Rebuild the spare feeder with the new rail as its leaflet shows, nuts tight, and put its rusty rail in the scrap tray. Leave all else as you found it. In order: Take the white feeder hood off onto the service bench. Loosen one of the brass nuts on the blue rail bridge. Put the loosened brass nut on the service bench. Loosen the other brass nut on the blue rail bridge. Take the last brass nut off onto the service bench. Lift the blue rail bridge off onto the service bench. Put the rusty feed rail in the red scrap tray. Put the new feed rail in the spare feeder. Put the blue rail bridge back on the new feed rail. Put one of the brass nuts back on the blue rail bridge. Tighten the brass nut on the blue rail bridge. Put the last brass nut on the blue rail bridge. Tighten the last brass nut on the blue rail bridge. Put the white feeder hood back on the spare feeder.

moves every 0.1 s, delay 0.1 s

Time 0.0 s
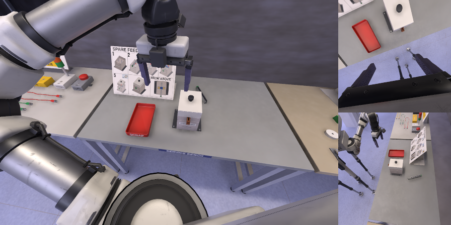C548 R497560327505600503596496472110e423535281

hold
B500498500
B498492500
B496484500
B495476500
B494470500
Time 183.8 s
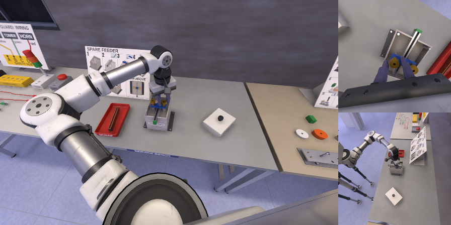C548 R492613362500600500417500444034e425563303

R500500500500443500500e501492499
R500500500500443499500
R500500500500443499500
R500500500499443499500
R500500500499444499500
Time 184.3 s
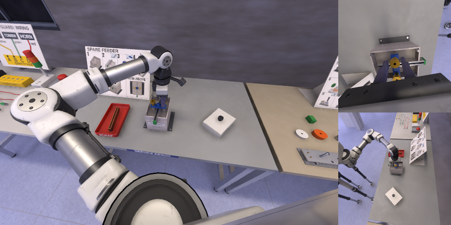C548 R492613362500600500508500400034e425558302

R500500500500444500500
R500500500500443500500
R500500500500443500500
R500500500500443499500
R500500500500443499500e500498499
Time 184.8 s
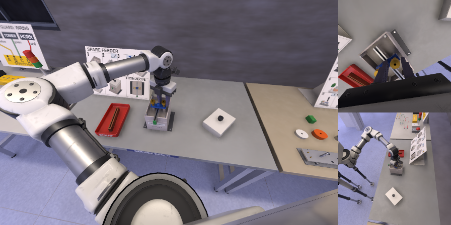C548 R492613362500600500590500456034e427550300

R500499500500443500500e499502500
R500500500499443500500e501499501
R500500500499443499500e500502501
R500500500500443499500
R500500500500444500500e500501500
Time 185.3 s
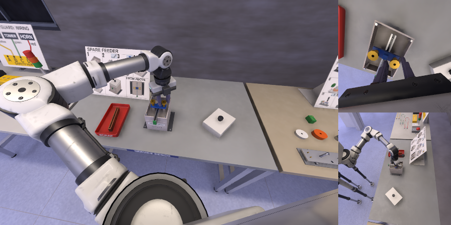C548 R492613362501600500583500556034e427549300

R500499500500444500500e499504501
R500500500499443500500
R500500500499443500500
R500500500500447500486
R500500500500466500500
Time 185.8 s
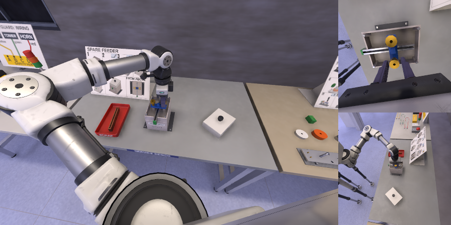C548 R492613362500600500494500600034e428546299

R500500500500487500500
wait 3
R500500501500500500493
R500500501500500500504
hold
hold
R500500501500523500500e496511502
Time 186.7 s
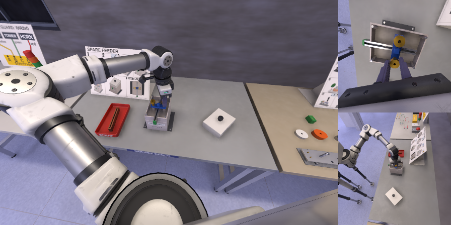C548 R492613362500600500473500596025e429543299

R500500501501546500500
R500500501501556500500
R500500501501557500500
R500500501501558500500
R500500501501558500500
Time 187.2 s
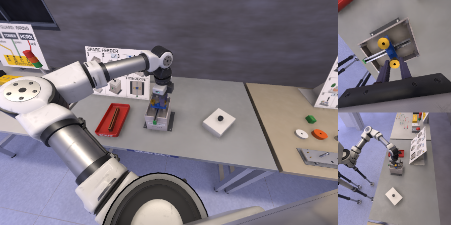C548 R492613362500600500545500589025e427550300

R499500501501557500500
R499500501501557500500
R499500501501557500500
R499500501501557500500e497516502
R499500501501557500500
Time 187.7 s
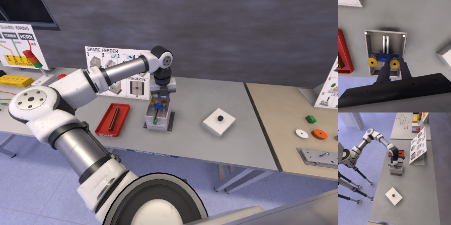C548 R492613362500600500600500505025e425557302

R499500501501557500500
R499500501501557500500
R499500501501557501500
R499500501501557501500
R499500501501556501500
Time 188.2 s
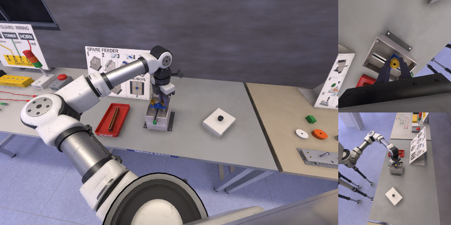C548 R493613362501600500554499416025e425564303

R499500501501556501500
R499500501501557501500
R499500501501557501500
R499500501501557500500e499501499
R499500501501557500500e499495498
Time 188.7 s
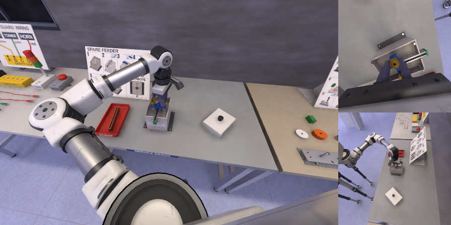C548 R493613362500600500454500411025e425568304

R499500501501557500500
R499500501501557500500
R499500501501557500500
R499500501501557500500
R499500501501553500510
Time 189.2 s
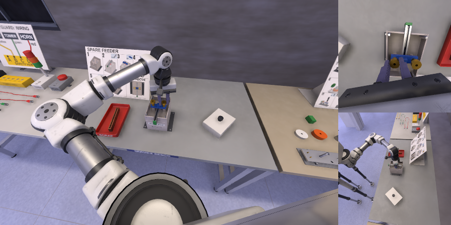C548 R493613362500600499400500495025e425569304

R499500501501534500509
hold
hold
R500500499500496500500
R500500500500477500500
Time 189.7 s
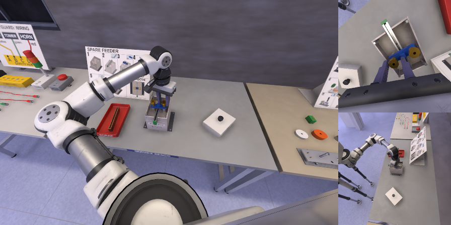C548 R492613362501600500411501545034e425571304

R500500500500456500500
R500500500500445500500
R500500499499443500500
R500500500499443499500
R500500500500443499500
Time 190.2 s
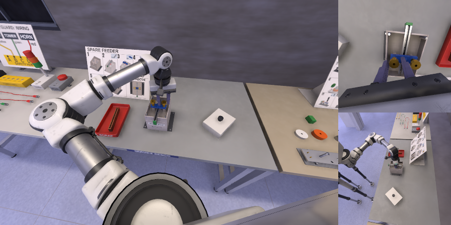C548 R492613362500600500404500472034e425568304

R500500500500443500500
R501500500500443500500
R501500500500443499500e501493499
R500500500500443499500
R500500500499443499500
